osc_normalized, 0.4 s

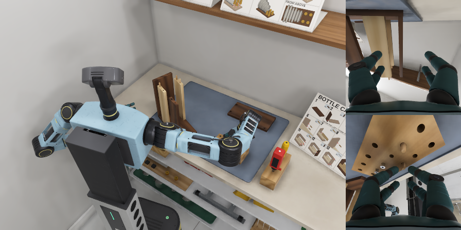R 299 -454 79, -25 44 -86, -87 -50 0, 18, tips 18 -17 131, 19 17 131, -19 17 131, -19 -17 131. L 364 89 117, 81 -59 0, 59 81 0, 86, tips 19 51 131, 19 -51 131, -19 -51 131, -19 51 131. Base. Camera -655 -645 1291, 63 32 -71, 37 -92 -8

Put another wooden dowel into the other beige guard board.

[-0.002, -0.001, -0.011, 0.000, 0.000, 0.000, 1.00, 0.000, 0.041, 0.000, 0.000, -0.038, 0.000, 0.000, -0.038, 0.000, 0.000, 0.030, 0.000, 0.000, 0.000, 0.000, 0.000, 0.000, 0.000, -0.55, 0.000, 0.000, 0.000, 0.000, 0.000, 0.000, 0.000, 0.000, 0.000, 0.000, 0.000, 0.000, 0.000, 0.000, 0.000]
